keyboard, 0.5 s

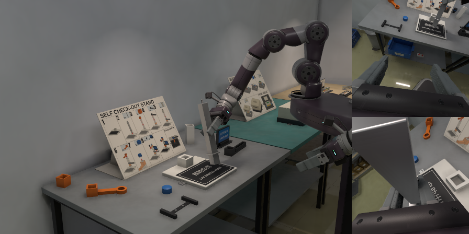R 122 481 1467, -56 59 -58, -53 28 80, 34. L 401 456 1087, -66 58 47, 57 -2 82, 94. Base. Camera 676, 0 27 96, 100 1 0

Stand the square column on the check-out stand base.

R> d16 r12 w34 i8 q13 j11 x10
